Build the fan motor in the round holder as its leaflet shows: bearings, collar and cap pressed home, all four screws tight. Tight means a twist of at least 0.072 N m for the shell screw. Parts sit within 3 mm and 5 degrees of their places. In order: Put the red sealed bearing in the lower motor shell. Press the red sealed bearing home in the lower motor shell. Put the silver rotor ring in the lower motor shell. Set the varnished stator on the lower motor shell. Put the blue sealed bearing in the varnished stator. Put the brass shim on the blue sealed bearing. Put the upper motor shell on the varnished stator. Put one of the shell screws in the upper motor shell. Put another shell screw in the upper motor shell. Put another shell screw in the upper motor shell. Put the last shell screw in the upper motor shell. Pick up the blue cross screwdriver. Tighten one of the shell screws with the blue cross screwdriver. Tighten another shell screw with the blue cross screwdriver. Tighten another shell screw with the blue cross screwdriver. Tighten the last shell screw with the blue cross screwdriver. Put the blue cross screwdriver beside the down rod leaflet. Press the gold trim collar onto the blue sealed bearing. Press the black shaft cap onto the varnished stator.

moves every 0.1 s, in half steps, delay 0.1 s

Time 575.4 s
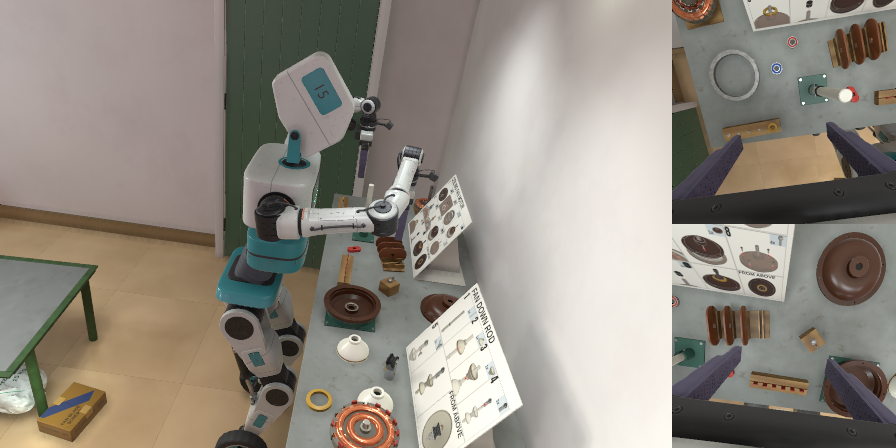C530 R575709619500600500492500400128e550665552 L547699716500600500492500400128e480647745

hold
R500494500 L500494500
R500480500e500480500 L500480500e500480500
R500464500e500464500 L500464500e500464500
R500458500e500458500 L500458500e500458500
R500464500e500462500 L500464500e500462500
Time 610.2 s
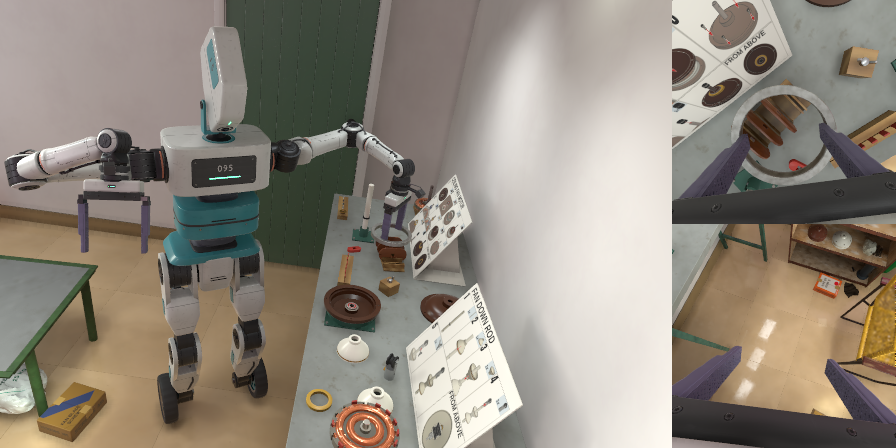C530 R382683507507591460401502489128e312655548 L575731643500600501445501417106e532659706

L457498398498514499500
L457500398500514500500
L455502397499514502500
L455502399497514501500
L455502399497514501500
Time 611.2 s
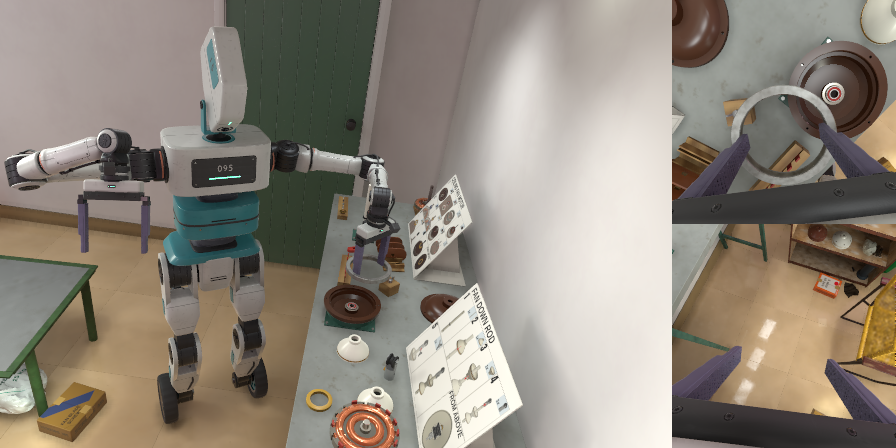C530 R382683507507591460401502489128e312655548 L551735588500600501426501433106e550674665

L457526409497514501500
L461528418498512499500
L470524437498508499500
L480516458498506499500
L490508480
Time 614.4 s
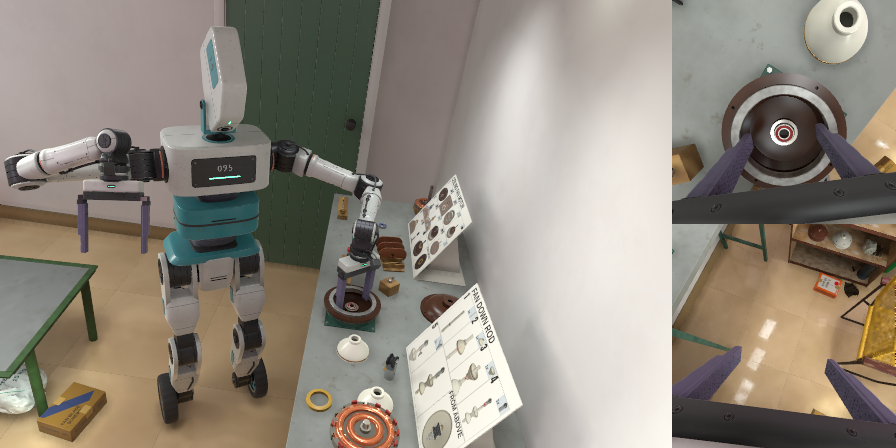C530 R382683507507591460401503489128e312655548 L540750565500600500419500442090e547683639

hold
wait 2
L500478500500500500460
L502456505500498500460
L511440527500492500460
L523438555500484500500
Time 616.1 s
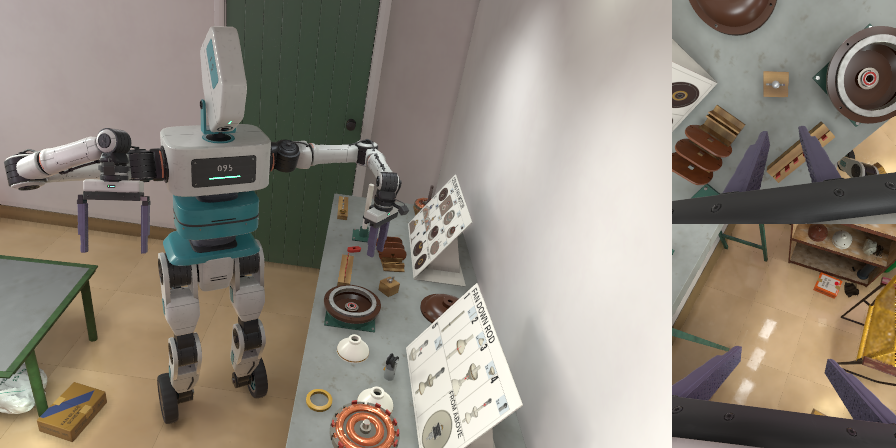C530 R382683507507591460401503489128e312655548 L559730613500600500437499423045e545667687

L539490600503486499500e457476568
L540490598503488499500e456482561
L540490598500488500500e457484553
L539490600500488500500
L541492601502488501500
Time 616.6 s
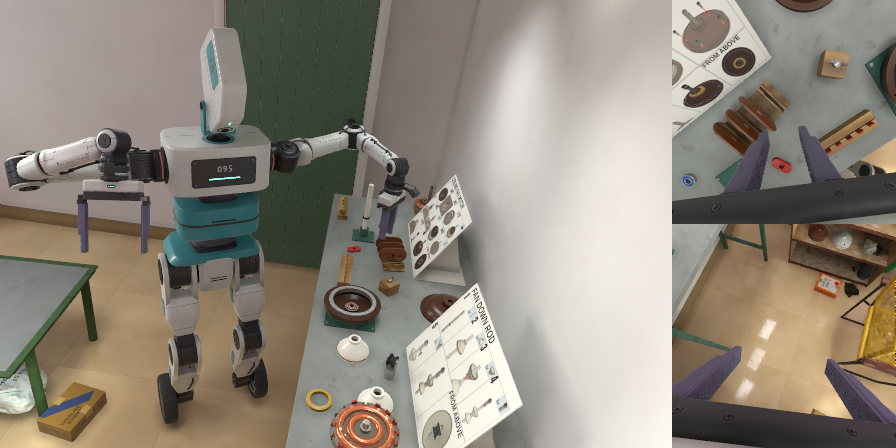C530 R382683506507591460401503489128e312655548 L570727640500600499446499416045e532660706

L539492600502488501500
L537492595503488499500
L536492588501490498500
L528494568501492498500
L518496546501494498500
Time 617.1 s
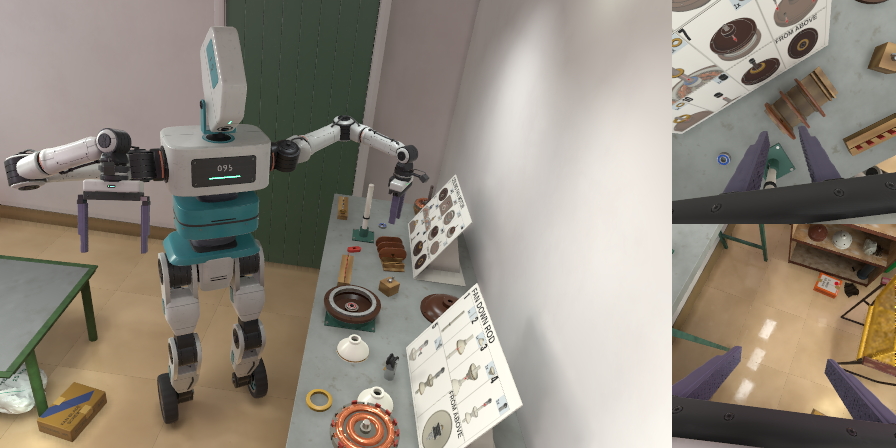C530 R382683507507591460401503489128e312655548 L581725667500600500456499410045e523656715

L509498522
L504498506502498501500
hold
hold
hold
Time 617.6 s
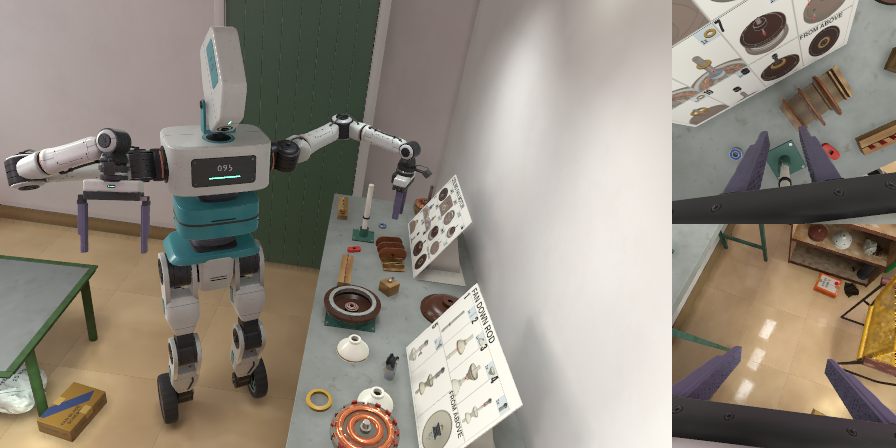C530 R382683507507591460401503489128e312655548 L584724673500600500459500409045e522655716

B498500494
B495500484
B491500472
R497500501 L498500499 B487500461
R497500501 B483501451
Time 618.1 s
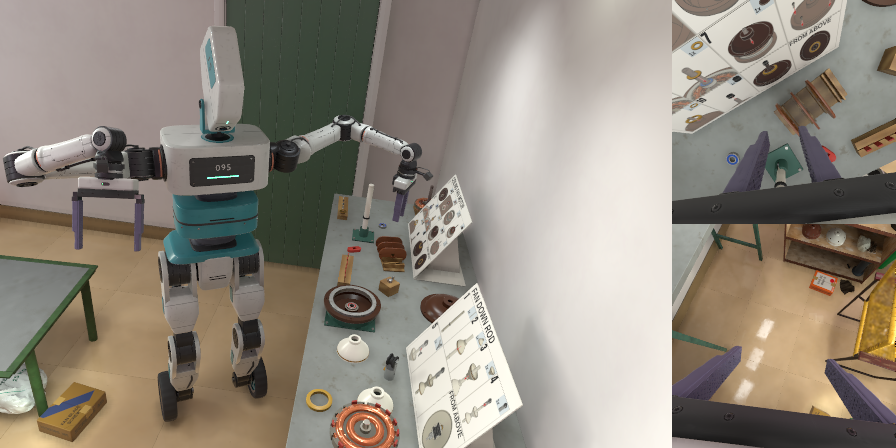C530 R375683510505591460400502494128e307655555 L584724667500600500455500411045e524655712

R497500501 L499500497 B480501443
L501500498500502500500 B478501436
R499500502 B477502430
R499500502 B475502425
L500500500 B474502423
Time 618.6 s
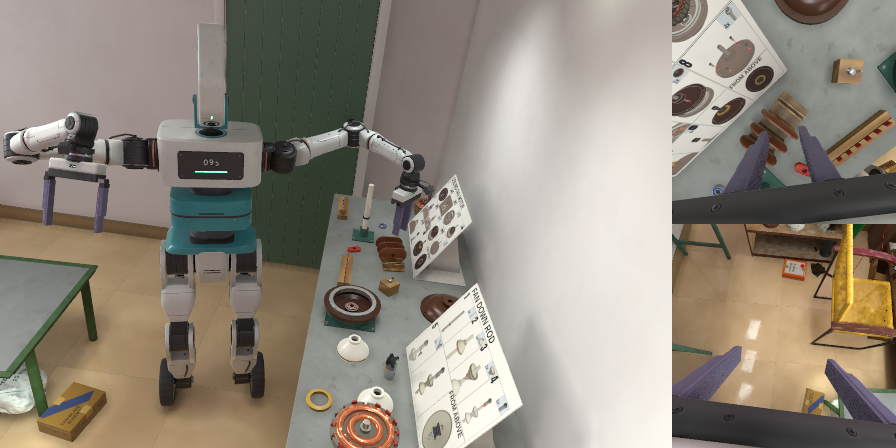C530 R343683532496591459401503516128e286655592 L582724638500600500435500424045e534655696

B474502423
B475502424
B476502427
B477501431
B479501437
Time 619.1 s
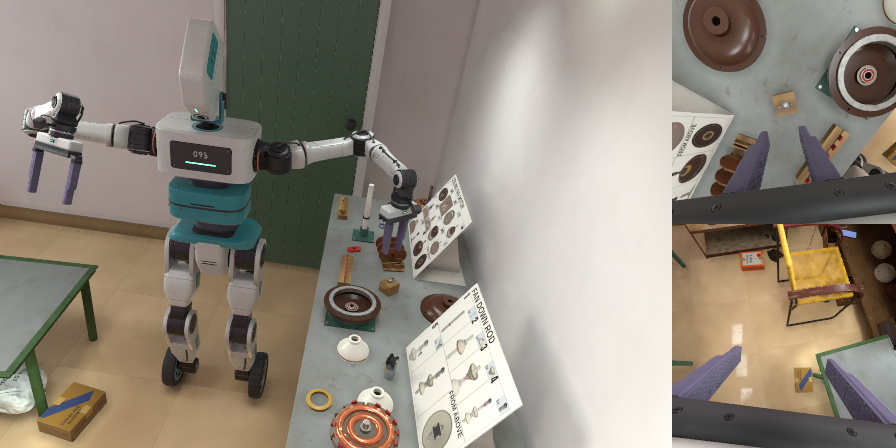C530 R310683571485591462410503544128e273655644 L570724603500600501416500446045e541655672

B482501445
R501500498 L502500501 B485501455
B489500465
R501500498 B492500476
L500500500 B496500487
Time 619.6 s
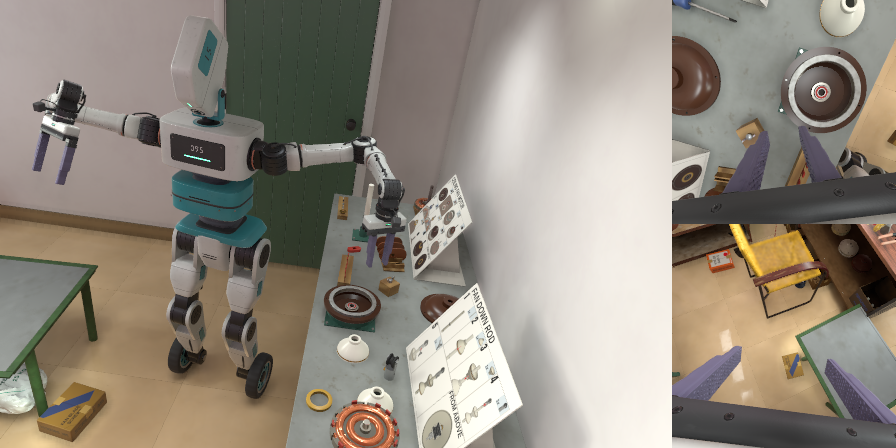C530 R295683601477591466420503560128e273655680 L556724583500600501407500463045e541655656

R502500496 L501502503 B497500497
L502502501 B493500501
B486500503
L501498503 B477500503
B469500504
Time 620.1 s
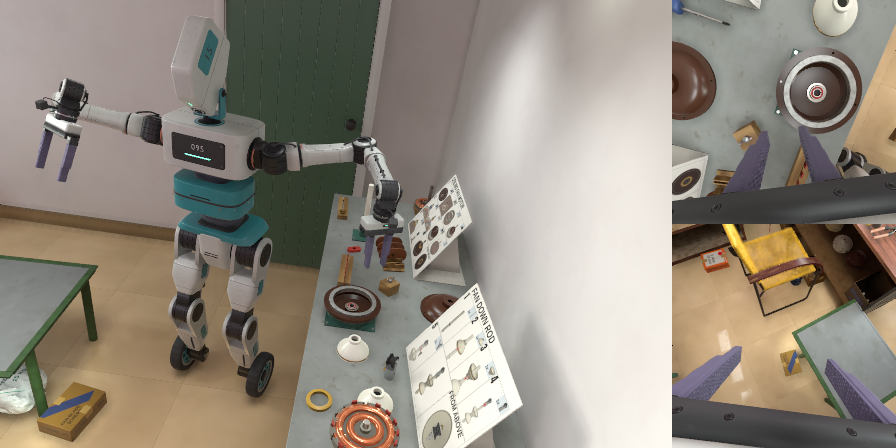C530 R295683606477591467421503562128e275655685 L556724584500600501406500465045e542655657

B462500505
B456500507
B451500508
B446499508
B441499508
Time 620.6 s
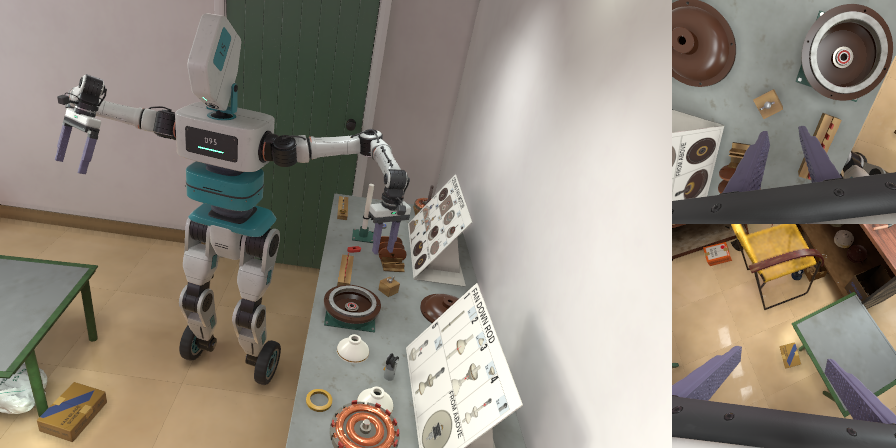C530 R304683624477591466420503560128e281655703 L565724608500600501407500463045e549655681

B436499509
B433500510
B432500510
B430499511
B429499511
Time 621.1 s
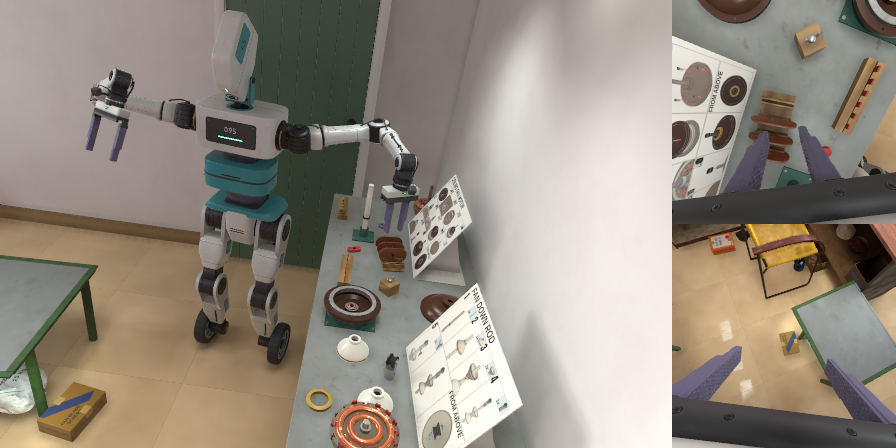C530 R317683654479591465418503557128e291655732 L578724647500600500409500459045e559655719

B430499510
B431500510
L501500498500498500500 B433499510
B436499510
B439499509
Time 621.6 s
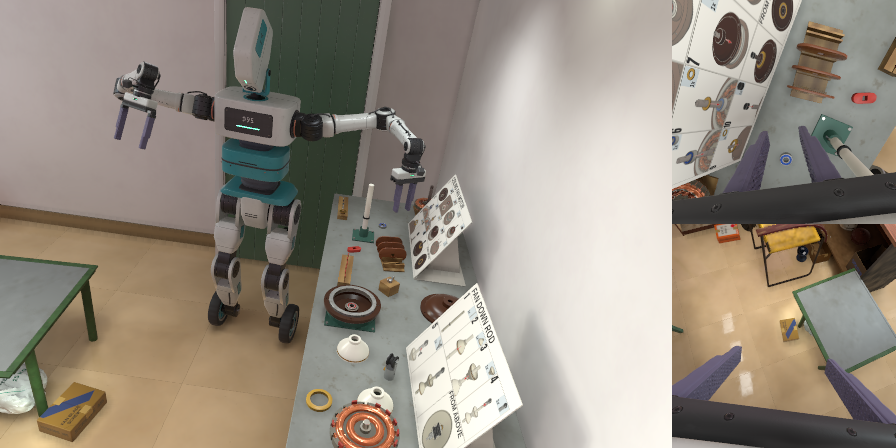C530 R329683687480591464416503554128e300655763 L590724690500600500411500455045e569655762

B443500508
B449500508
B455500507
B461500506
B467500505
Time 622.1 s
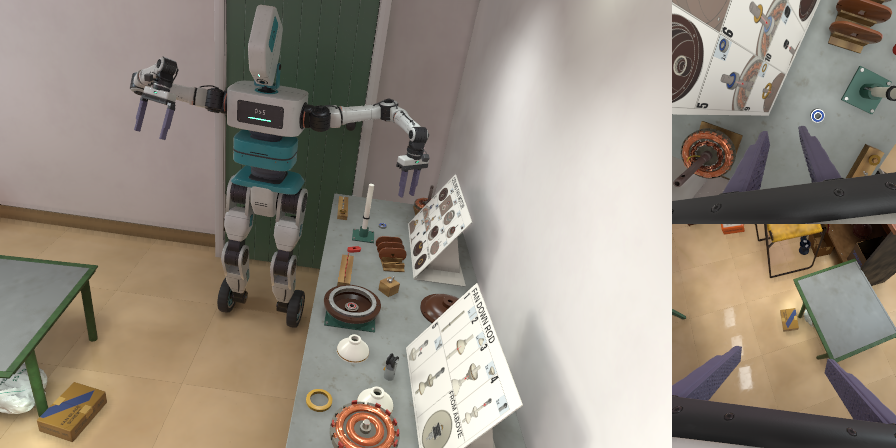C530 R338683713481591464414503551128e307655788 L599724724500600500412500452045e575655795

B475500504
B482500502
B490500501
hold
hold
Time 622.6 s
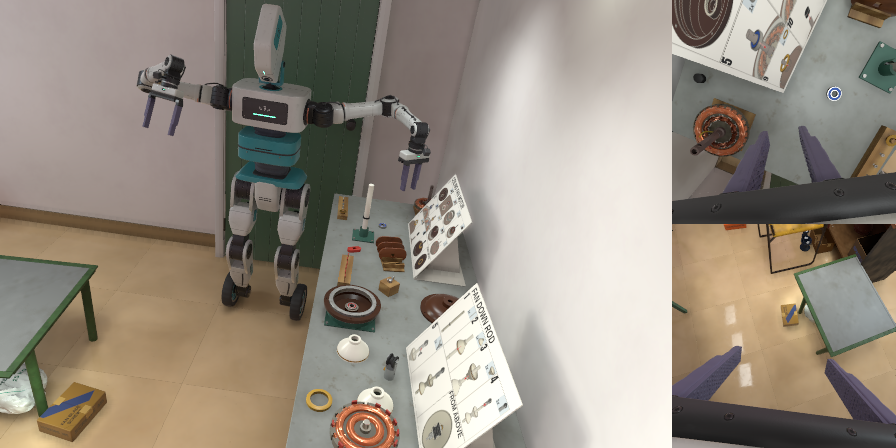C530 R341683724482591463413503550128e310655799 L602724738500600500413500451045e578655809

hold
hold
hold
L515496509500498500500
L533492520500496500500
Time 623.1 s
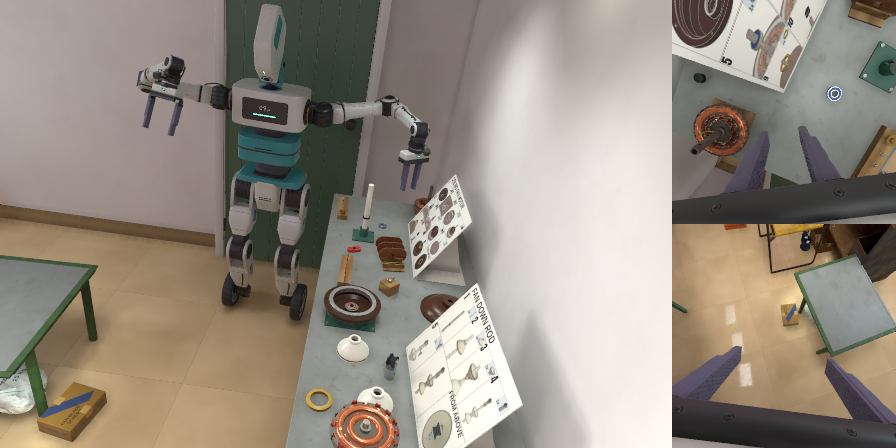C530 R341683723482591464413503550128e310655799 L602724738500600500413500451045e578655809

L551486533500492500500
L565484541500490500500
L574482546500488500500
L578482550500488500500
L575482548501488498500
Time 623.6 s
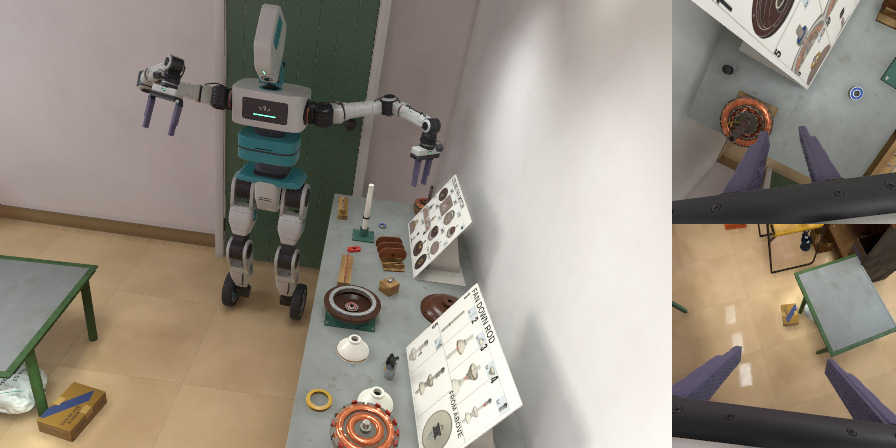C530 R341683723482591463413503550128e310655799 L617720747499600500417499444045e577654810

L566484542501490498500
L552490531501492498500
L535494521501494498500
L517496510
L505498503
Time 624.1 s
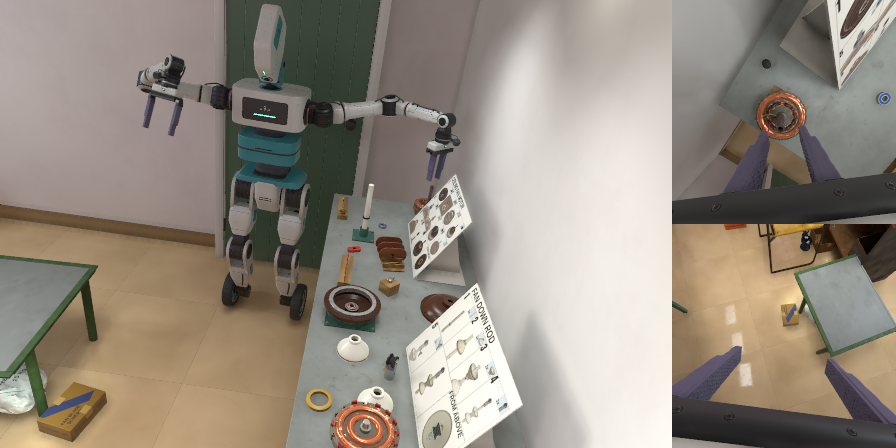C530 R341683723482591463413503550128e310655799 L633717757499600500422499437045e578654808

hold
hold
hold
L500522500
L500546500
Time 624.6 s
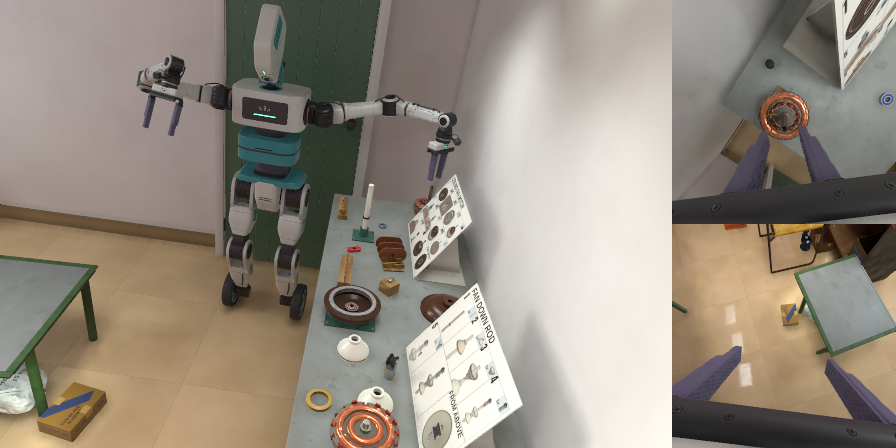C530 R341683723482591464413503550128e310655799 L633717757500600500422500437045e578654808

L498562499
L498564499
L500554500
L500538500
L500520500
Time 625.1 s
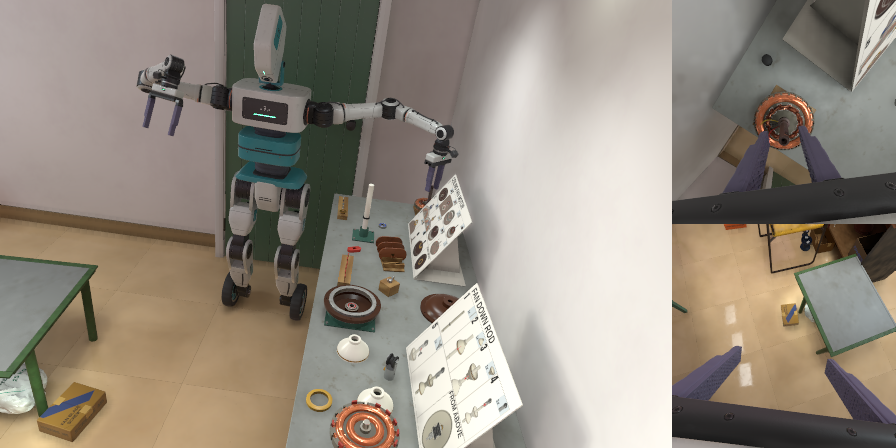C530 R341683723482591464413503550128e310655799 L633731757500600500422500437045e579658808

hold
hold
L500500500500500500460
L500500500500500500460
L500500500500500500460
hold
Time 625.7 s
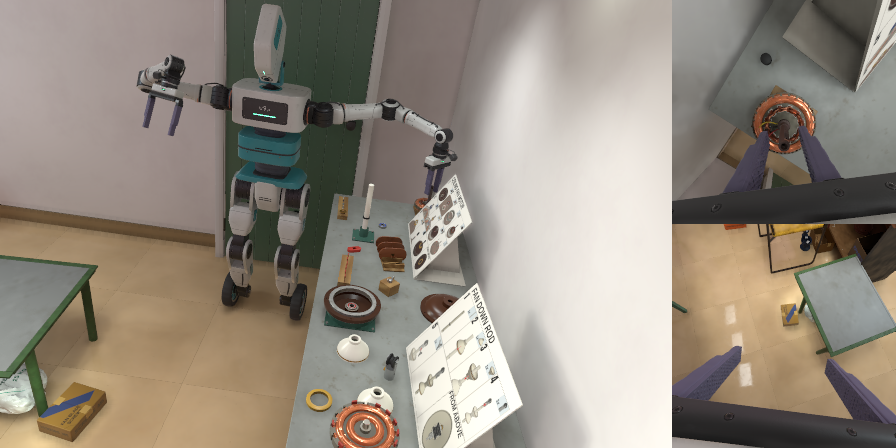C530 R341683723482591464413503550128e310655799 L633734757500600500422500437045e579659808

L499500502500500500469
hold
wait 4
L500480500
L500458500
L500432500
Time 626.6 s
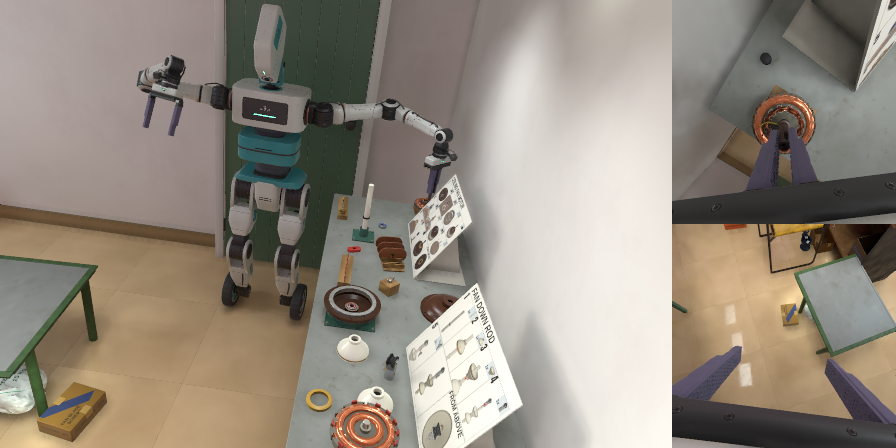C530 R342683723482591464413502550128e310655799 L633733757499600501422500437014e579658808

L495412497
L479410488
L460420477
L438438467
L422452459
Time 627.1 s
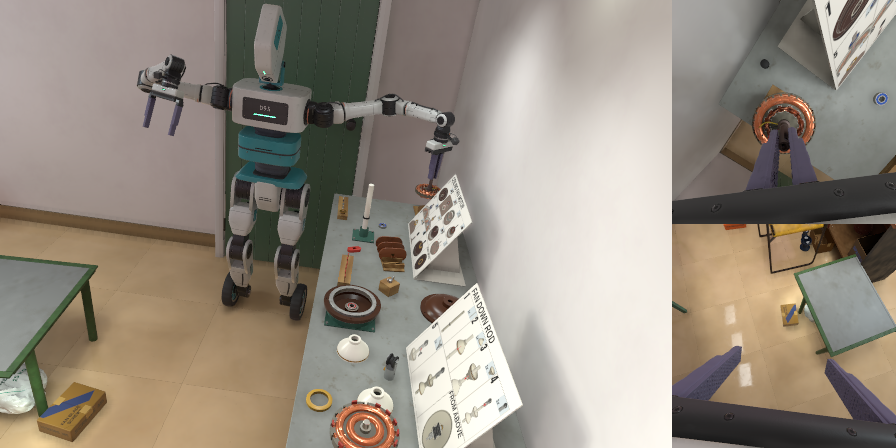C530 R342683723481591464413502550128e310655799 L629714755500600501422500437014e578653809

L419462455
L427468462
L444476469
L461482479
L480488491
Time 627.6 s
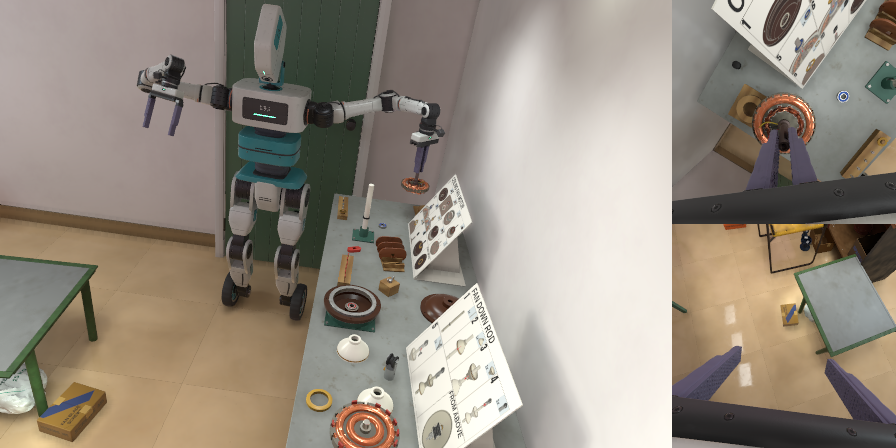C530 R342683723481591464413502550128e310655799 L610705744500600501422501437014e576650810

L493492497
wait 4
L499492502
L497492501
hold
hold
hold
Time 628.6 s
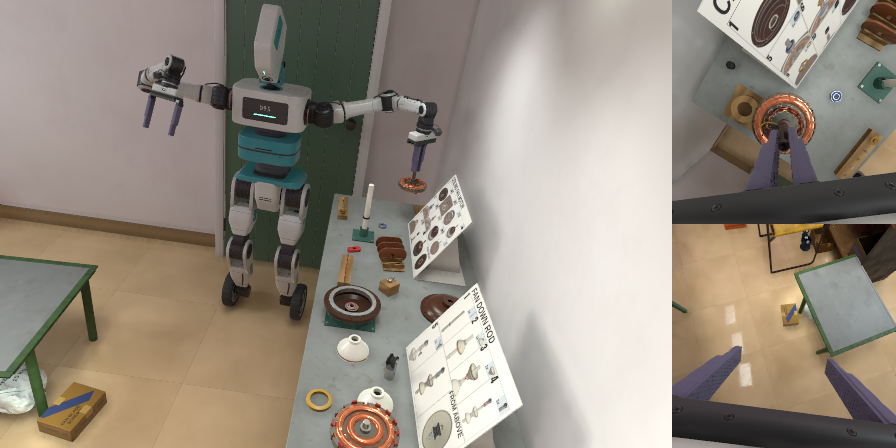C530 R342683723482591464413503550128e310655799 L608704743500600500422500437014e577650810

B502500499
B508500497
B516500494
B524500491
B532500488
B539499485
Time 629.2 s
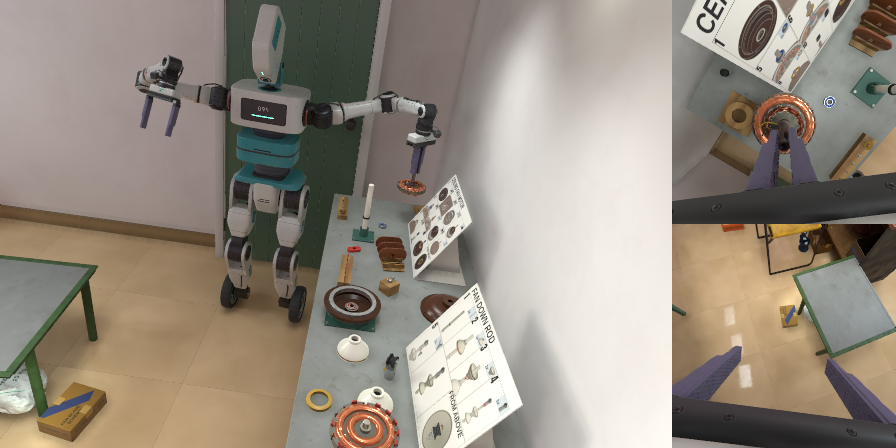C530 R339683719481591464414503551128e308655795 L605704734500600500421500439014e575650802

B546499482
B552499479
B557499477
B561499476
R497502501 L498492499 B564498475
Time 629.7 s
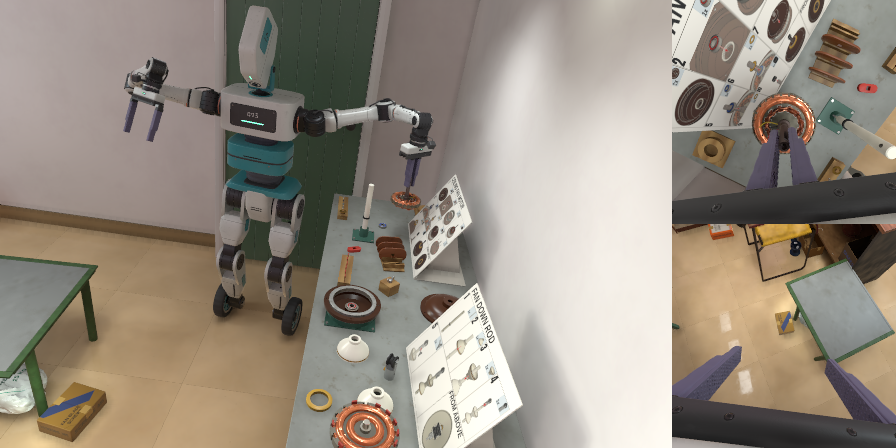C530 R327683702478591465418503557128e302655780 L594704698500600500417500444014e569650767

B567498474
B569498473
B570499472
R497500501 L497494501 B570498472
B569498473
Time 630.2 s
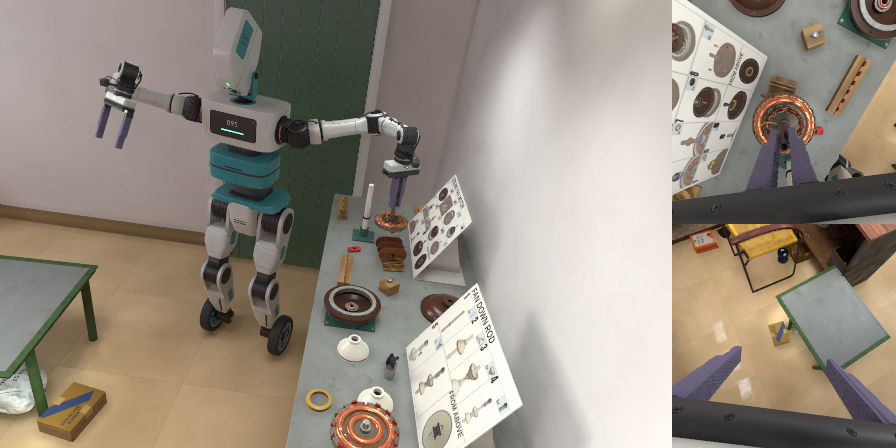C530 R308683678475591468424503565128e290655758 L573704647500600500412500453014e555650719

B567498474
B563499475
B559499477
B554499479
B549499481
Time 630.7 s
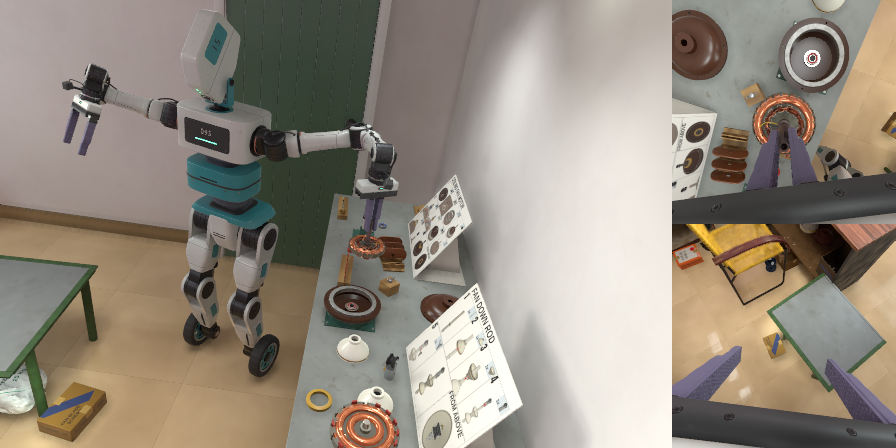C530 R287683658472591470431503573128e278655739 L547704600500600500407500462014e537650674

B543499483
R501500503 L502492505 B536500486
B528500489
B520500492
B512500495
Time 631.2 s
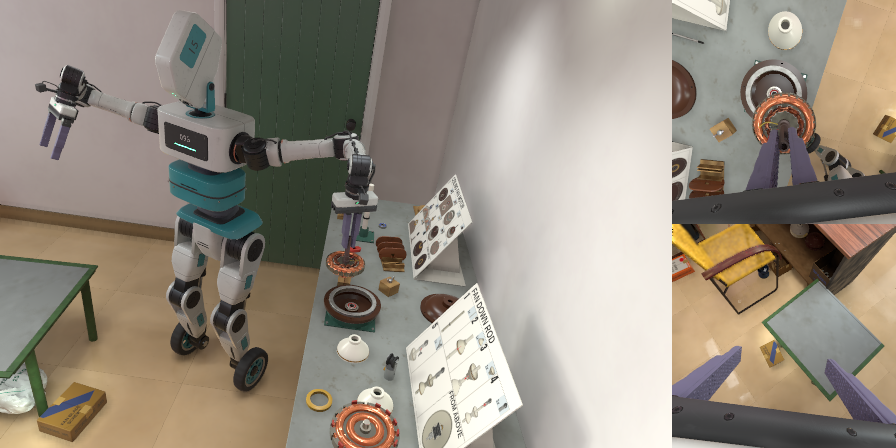C530 R273683646470591472436502577128e269655728 L530704573500600500405500468014e524650647

R499500502
hold
hold
hold
hold
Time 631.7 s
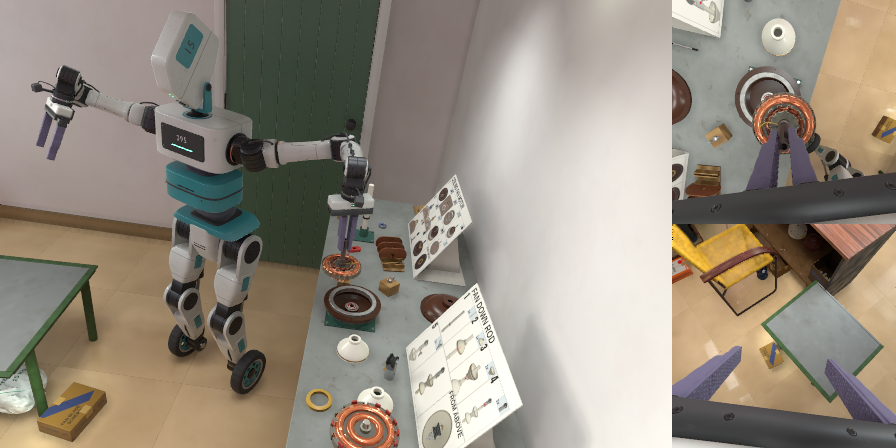C530 R272683644470591472436502577128e268655726 L528704570500600500405500468014e522650644

L500494500
L507500499
L519516493499498502500e503522493
L534536485e506540483
L543550478500498500500e505548476
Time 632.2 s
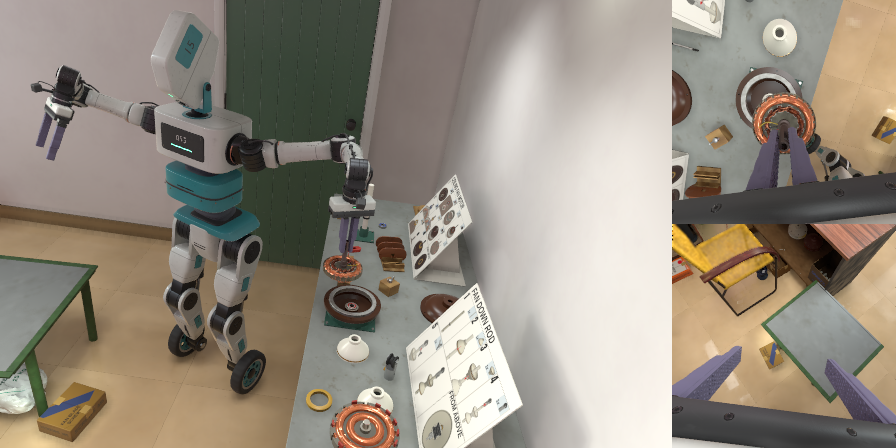C530 R271683644470591472436503577128e268655726 L530706569499600500405499468014e522652643

L543552478e502546477
L534544483501498498500e500538476
L521528488e499524479
L510508493501500498500
hold
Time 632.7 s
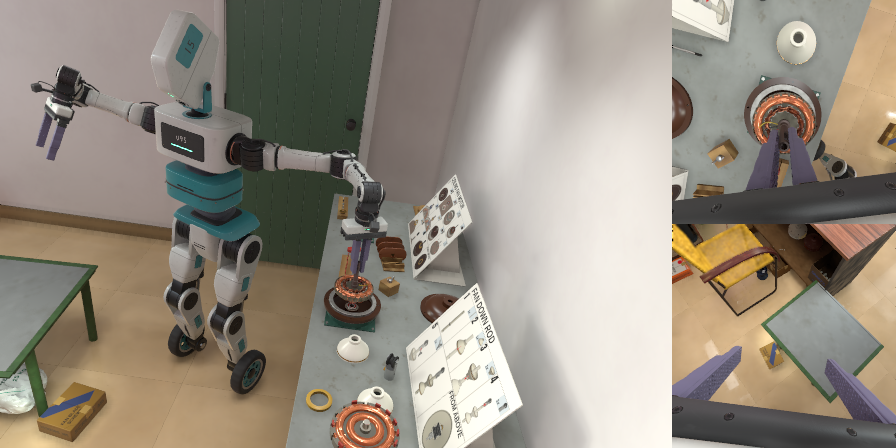C530 R271683644470591472436502577128e268655726 L540720564499600500406499466014e523663637

hold
hold
hold
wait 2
L498492504
hold
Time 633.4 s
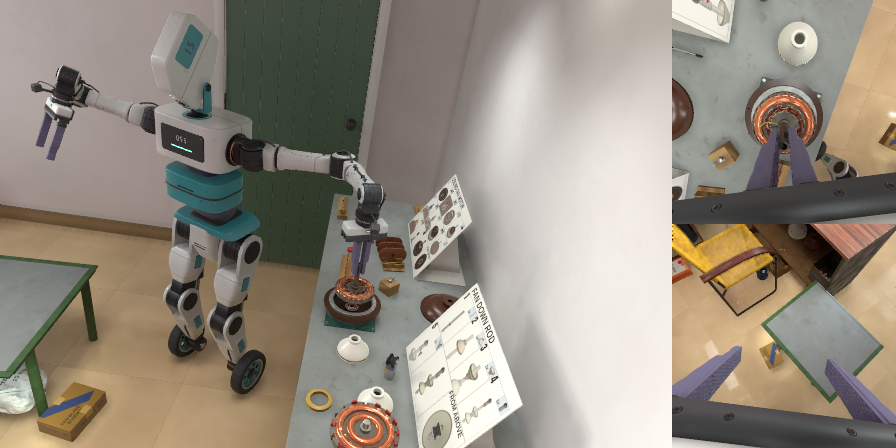C530 R271683644470591472436503577128e268655726 L540720564500600500406500466014e523663636

hold
L499494502
hold
L499496502
L499508502
L499520502
L499524502
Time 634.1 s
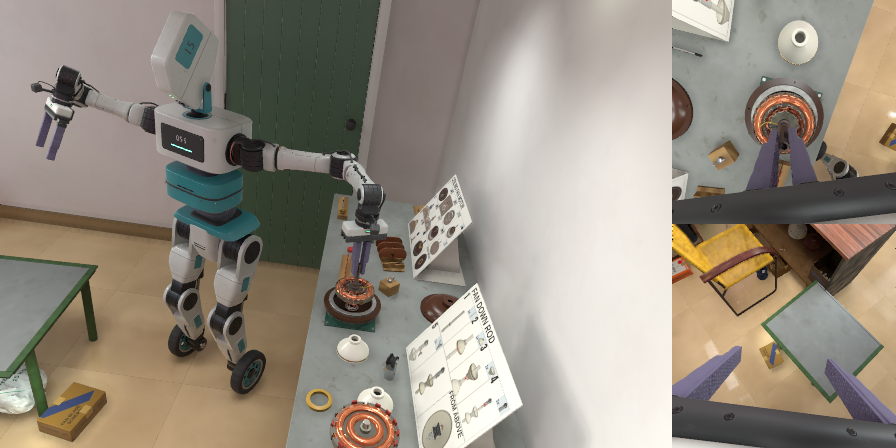C530 R271683644470591472436503577128e268655726 L540722564500600500406500466014e523663637

L496522503
L496516503
L499510502
L500506500
L500504500
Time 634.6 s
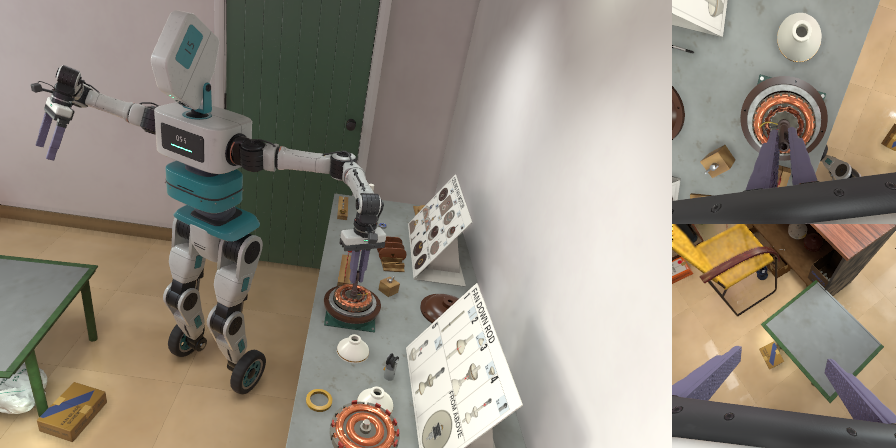C530 R271683644470591472436503577128e268655726 L540729565500600500406500466014e523664638

L499500502
hold
hold
L499498502
L499506502
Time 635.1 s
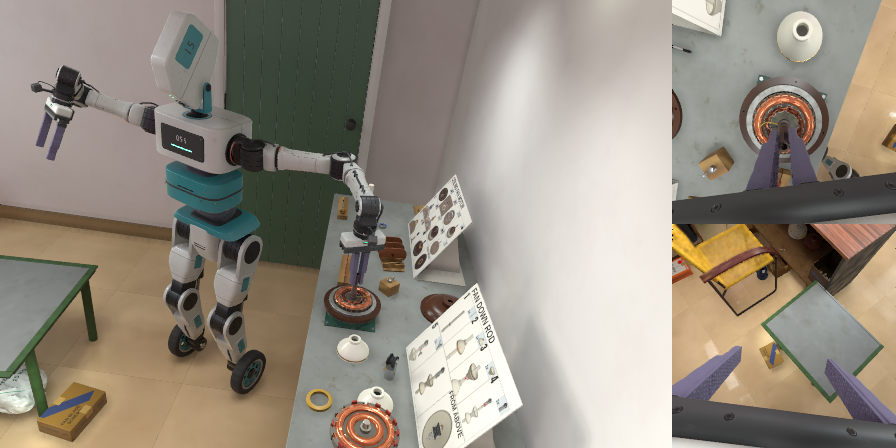C530 R271683644470591472436503577128e268655726 L540731564500600500406500466014e523664638

L499510502
L499508502
L499502502
hold
hold
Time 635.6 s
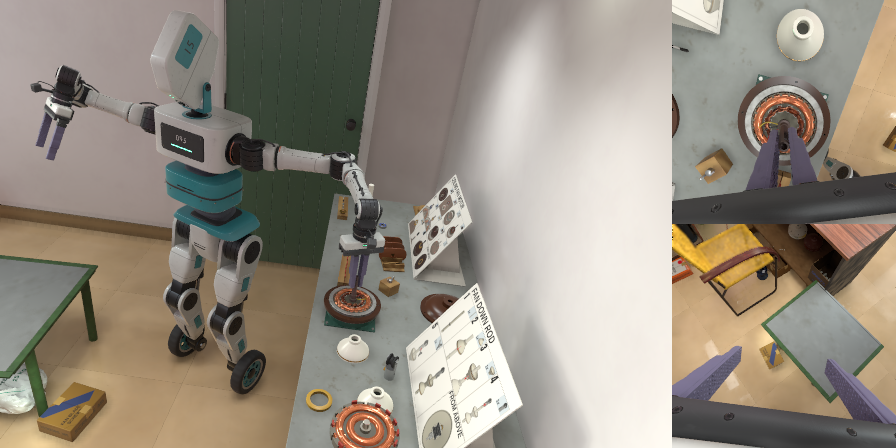C530 R271683644470591472436503577128e268655726 L540733564500600500406500466014e523664638

L500494500
hold
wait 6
L499492502500500500531
L499498502
hold
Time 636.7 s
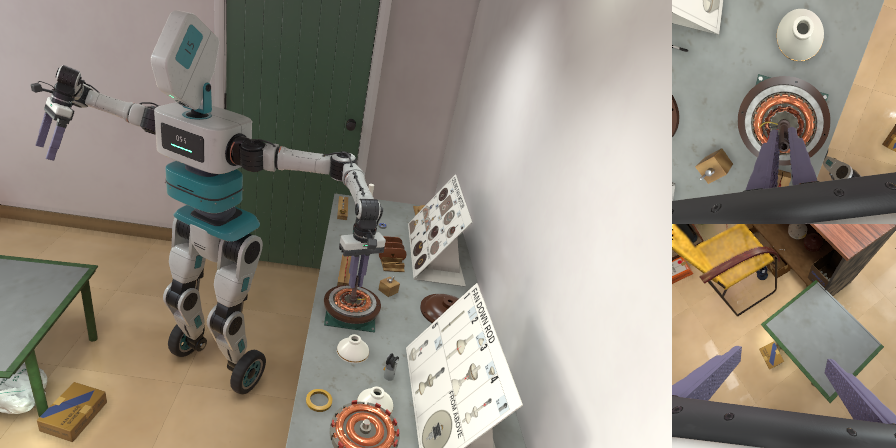C530 R271683644470591472436503577128e268655726 L540733564500600500406500466014e523664638

hold
hold
hold
hold
hold
hold
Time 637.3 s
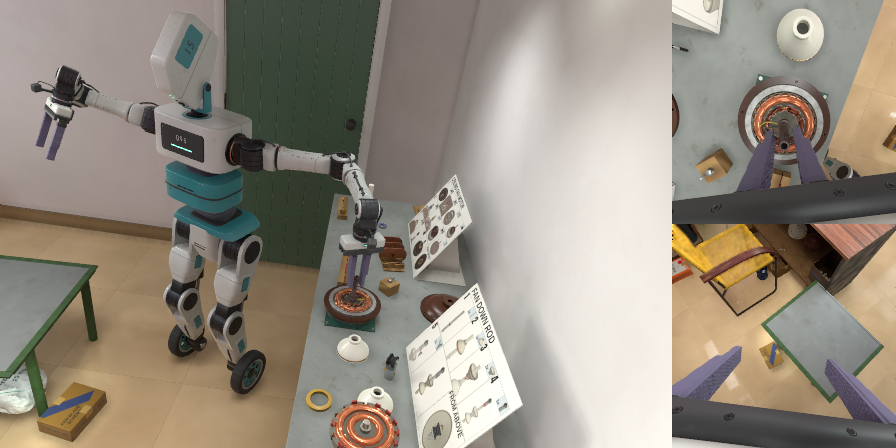C530 R271683644470591472436503577128e268655726 L540733565500600500406500466038e523664638

hold
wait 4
L501502498
L500502496
hold
hold
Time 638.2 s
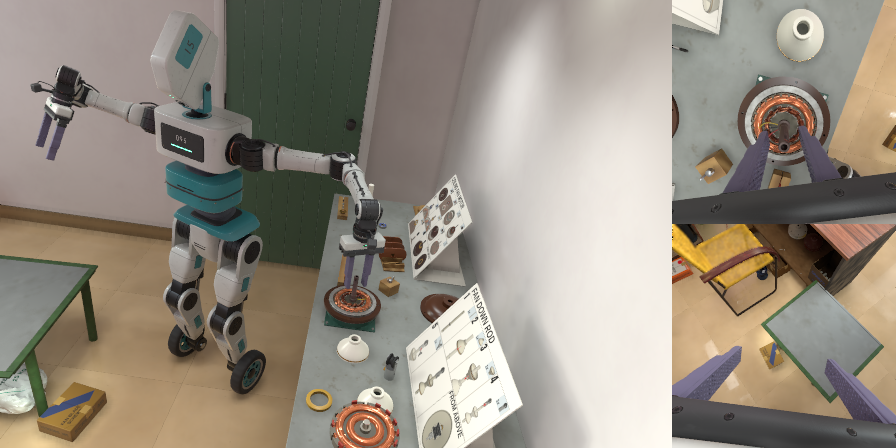C530 R271683644470591472436503577128e268655726 L540733564500600500406500466045e523664637

hold
L501482503
L503460504500500500504
L504436506
L505424509
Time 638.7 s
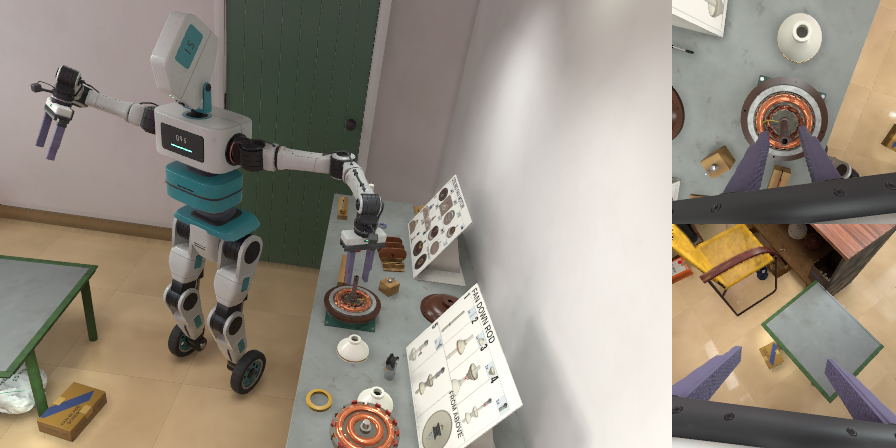C530 R271683644470591472436503577128e268655726 L540727565500600500406500466045e523664637

L506434511
L506454511
L504476506
hold
hold
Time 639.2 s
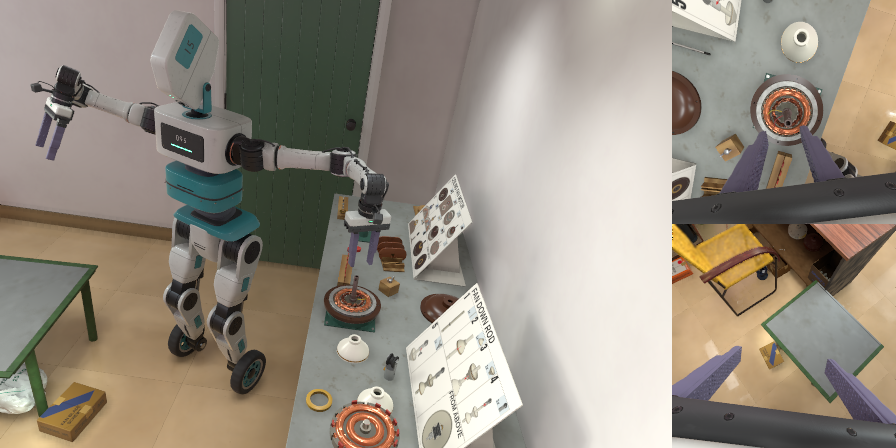C530 R271683644470591472436503577128e268655726 L541714567500600500406500466049e523661638

hold
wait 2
B501500502
B502500509
B504500519
B506500529
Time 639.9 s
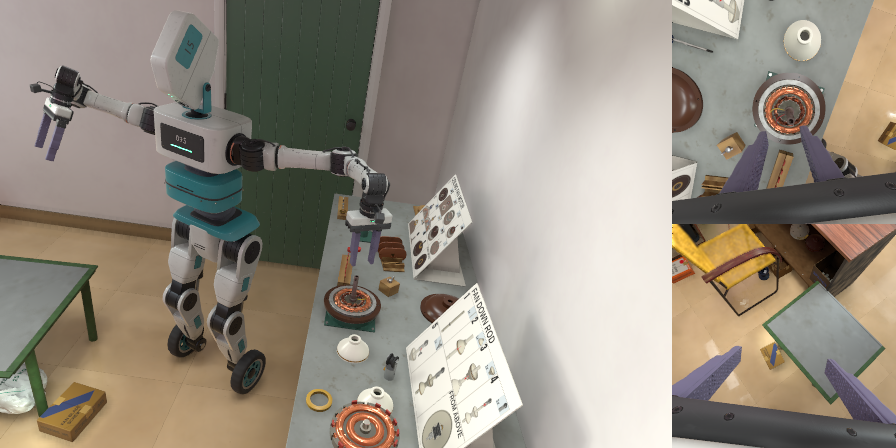C530 R272683642471591472435503576128e267655724 L543714569500600500406500465049e523661639

R501500498 L504500502 B508500539
B510501548
R501500498 L501500503 B512501555
B514501562
R501500498 B515501568
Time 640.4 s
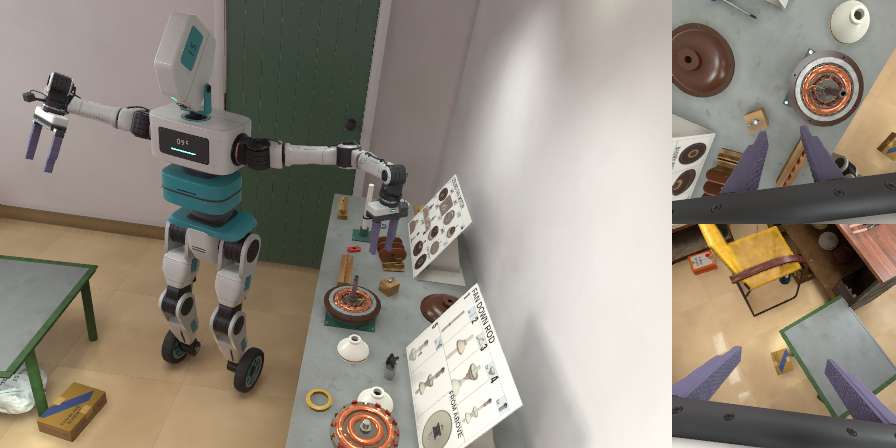C530 R280683615476591467423503564128e262655698 L560714591500600500414500449049e528661655

L502500501 B516501573
B517501576
B517501579
R501500498 B517501580
B517501580
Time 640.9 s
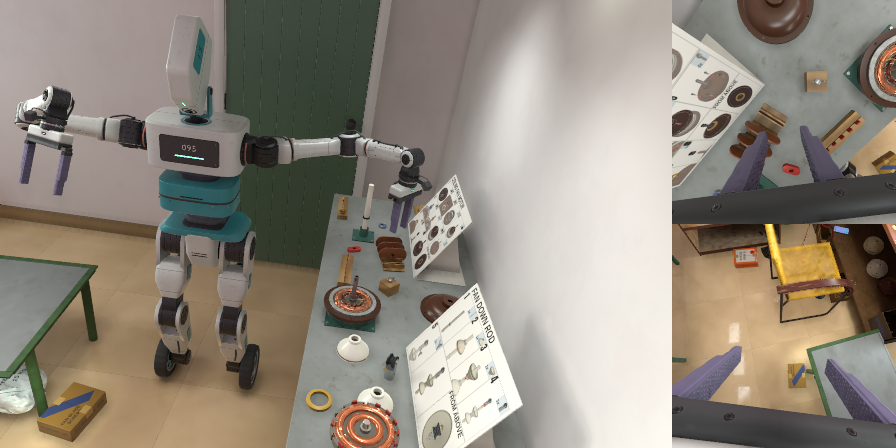C530 R304683575486591462408503539128e262655651 L579714632500600500432500427049e530661683

B517501578
B516501575
B515501570
R499500502 B514501565
B513501559
